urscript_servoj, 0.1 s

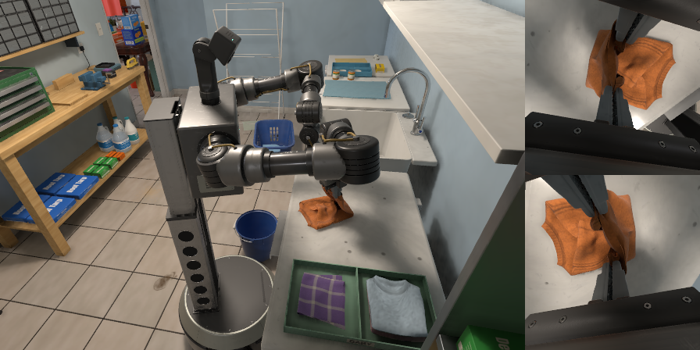R joints 103 26 -104 121 -70 -4 77, 474 -134 970, 16 13 -98, 94 29 19, 3. L joints 102 -1 -101 112 -70 -12 129, 448 -51 970, 26 -21 -94, -93 -30 -19, 3. Torso joints 740. Base. Camera 148 -1001 1713, 5 81 -58, 99 -9 -4
servoj([1.8037, 0.4515, -1.8142, 2.1177, -1.2280, -0.0648, 1.3461]) # right
rq_move(248) # right
servoj([1.7765, -0.0120, -1.7549, 1.9615, -1.2252, -0.2052, 2.2497]) # left
rq_move(247) # left
set_torso([0.740])
set_base([0.000, 0.000, 0.0000])

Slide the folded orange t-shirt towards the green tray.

servoj([1.7869, 0.4688, -1.8224, 2.1964, -1.2259, -0.1285, 1.3984]) # right
rq_move(241) # right
servoj([1.7958, -0.0617, -1.8028, 2.0023, -1.2013, -0.2404, 2.3314]) # left
rq_move(241) # left
set_torso([0.741])
set_base([0.000, 0.000, 0.0001])
